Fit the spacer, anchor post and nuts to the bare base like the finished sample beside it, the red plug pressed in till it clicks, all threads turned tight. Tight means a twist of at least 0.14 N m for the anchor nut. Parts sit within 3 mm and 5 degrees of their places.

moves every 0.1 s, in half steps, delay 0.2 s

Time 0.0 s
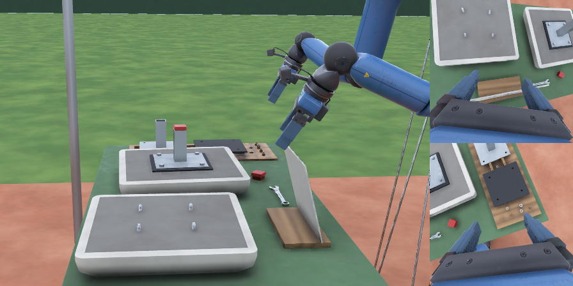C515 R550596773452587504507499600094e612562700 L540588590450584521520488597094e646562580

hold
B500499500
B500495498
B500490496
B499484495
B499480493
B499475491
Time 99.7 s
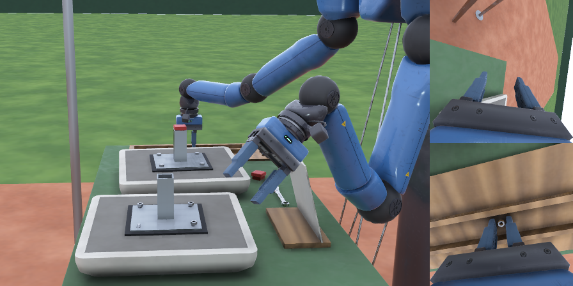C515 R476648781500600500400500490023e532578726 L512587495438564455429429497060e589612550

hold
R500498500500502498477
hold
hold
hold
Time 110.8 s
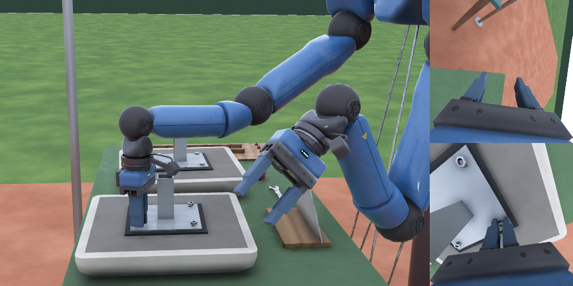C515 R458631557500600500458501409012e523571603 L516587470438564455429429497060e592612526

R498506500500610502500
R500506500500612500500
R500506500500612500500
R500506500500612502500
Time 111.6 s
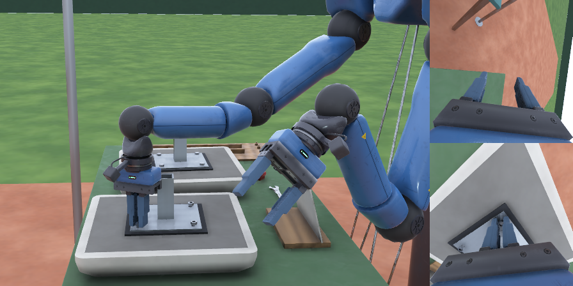C515 R458631557500600500414500551012e523571603 L516587470438564455429429497060e592612526

hold
hold
R500506500500500500511
hold
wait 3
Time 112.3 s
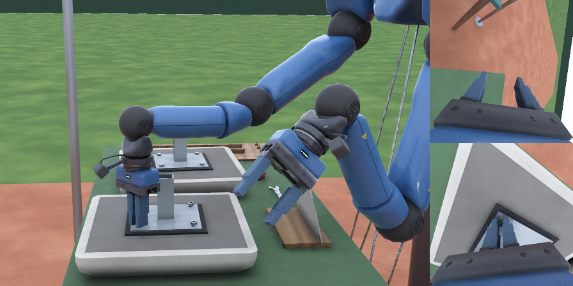C515 R458631557500600500427500568012e523571603 L516587470438564455429429497060e592612526

hold
R500492500
R502480500
R494470509500502502500
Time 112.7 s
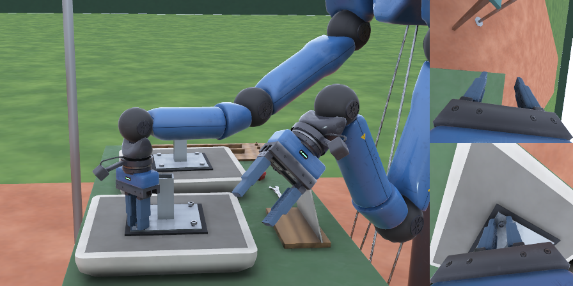C515 R458632557500600500427500568023e523571603 L515587470438564455429429497060e592612526

R481464530501504504500
R466458554501506506500
R452450577502508508500
R445446594502510512500
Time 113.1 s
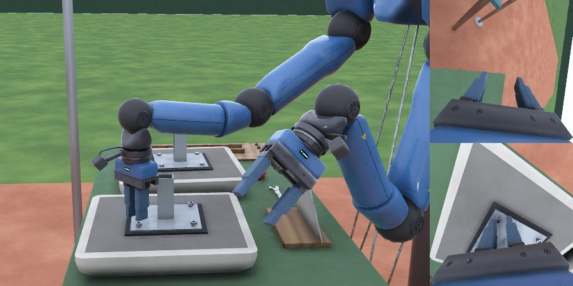C515 R455625562498600500428498569023e522573606 L516587470438564455429429497060e592612526

R448446600503512514500
R453446603503514516500
R457448604503516516500
R462450607503518518500
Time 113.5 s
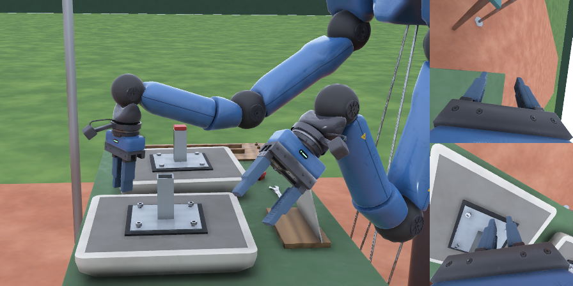C515 R443613582489599502434491575023e519576616 L515587470438564455429429497060e592612526

R467450610504518520500
R475452613504520520500
R482454616502520520500
R490456616502520522500
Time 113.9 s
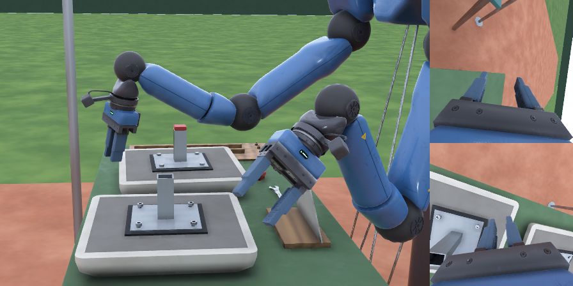C515 R435602606475597506447481583023e518580626 L515587470438564455429429497060e592612526

R499460618502522522500
R509464618502522522500
R519466617501522524500
R529468615501524524500
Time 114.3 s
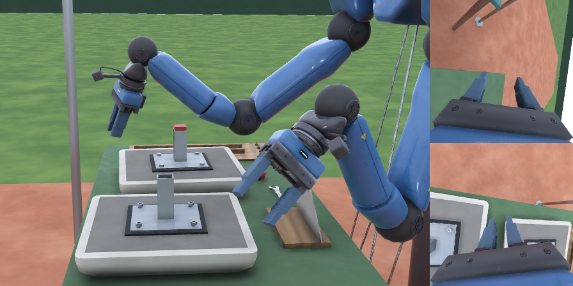C515 R434592632461591512465473590023e521587638 L515587470438564455429429497060e592612526

R539472615501524524500
R548478611498522523500
R556482607498520523500
R562484606498520523500
